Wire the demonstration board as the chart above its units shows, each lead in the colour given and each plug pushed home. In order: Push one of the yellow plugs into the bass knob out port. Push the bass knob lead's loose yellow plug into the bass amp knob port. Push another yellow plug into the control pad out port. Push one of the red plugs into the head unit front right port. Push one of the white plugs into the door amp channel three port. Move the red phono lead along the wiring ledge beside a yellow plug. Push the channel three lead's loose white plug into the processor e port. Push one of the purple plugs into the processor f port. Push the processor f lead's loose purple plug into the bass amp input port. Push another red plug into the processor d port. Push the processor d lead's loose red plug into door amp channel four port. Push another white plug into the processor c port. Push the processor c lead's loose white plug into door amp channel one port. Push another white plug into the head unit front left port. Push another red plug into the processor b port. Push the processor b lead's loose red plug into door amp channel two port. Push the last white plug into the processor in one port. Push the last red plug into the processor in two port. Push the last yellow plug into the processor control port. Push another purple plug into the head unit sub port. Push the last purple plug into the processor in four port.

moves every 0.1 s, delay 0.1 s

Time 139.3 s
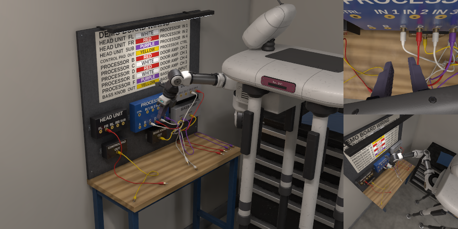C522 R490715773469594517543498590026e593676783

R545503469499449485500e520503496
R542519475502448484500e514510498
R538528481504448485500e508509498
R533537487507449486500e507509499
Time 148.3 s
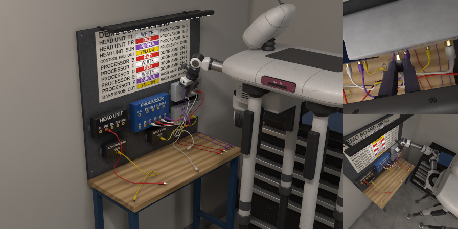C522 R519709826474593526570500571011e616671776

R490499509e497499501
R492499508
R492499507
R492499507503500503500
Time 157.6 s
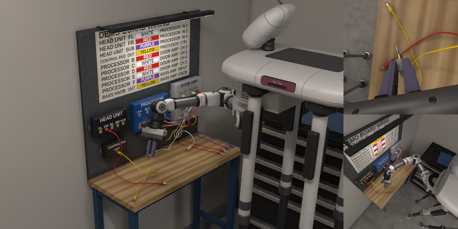C522 R473745723481591463411500546011e565692781

R483495482500502500500e477498495
R485496481500502500500e479497495
R487497480
R488498481500501501500
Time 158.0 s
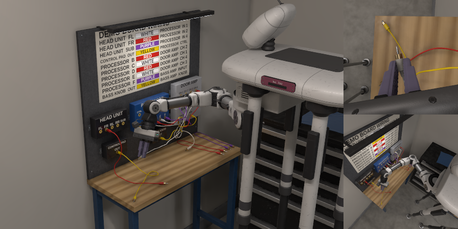C522 R466743716480591463413500548011e558691780

R490498483
R493499487
R496499493
hold
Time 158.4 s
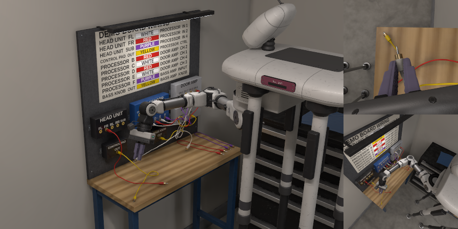C522 R462742709479591463413500549011e552691778

hold
hold
R499500497
R496500493
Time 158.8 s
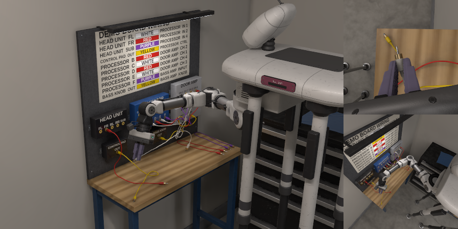C522 R462742709479591463413500549011e551691777

R493500487
R490499483500501500500e484496494
R488498479e480494492
R488498478
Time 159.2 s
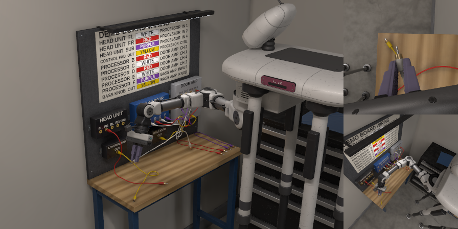C522 R459742704479591463413500550011e547691776

R487499477
R487499477500501500500
R488499478
R490499481
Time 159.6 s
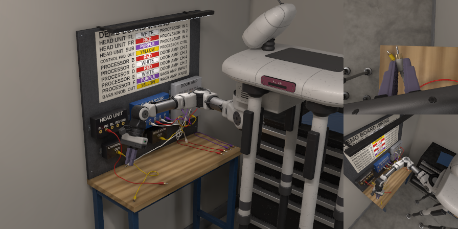C522 R453741693479591464414500550011e535690770

R492499487
R495499491
hold
hold
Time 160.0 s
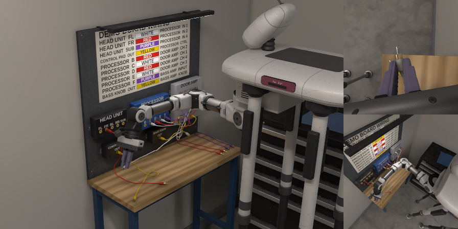C522 R450741688478591464414499551011e532690768

R500500500
hold
hold
hold
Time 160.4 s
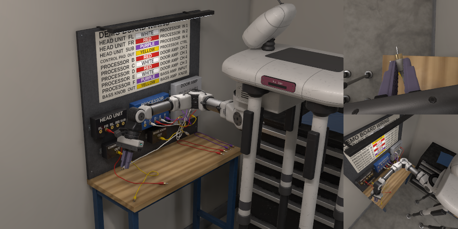C522 R450741688478591464414499551011e532690768

hold
hold
hold
hold
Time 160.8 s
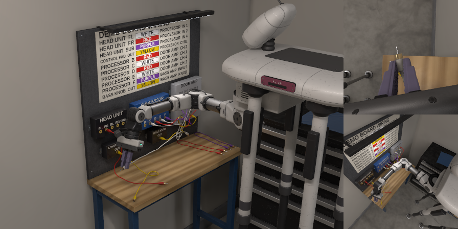C522 R450741688478591464414499551011e532690768

hold
hold
hold
hold
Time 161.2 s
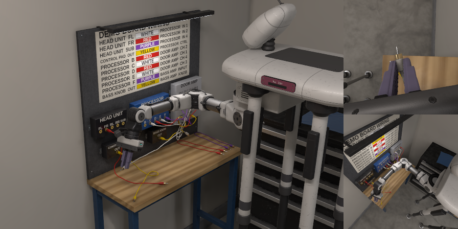C522 R450741688478591464414499551011e532690768

hold
hold
R499500498e498496499
R497500495
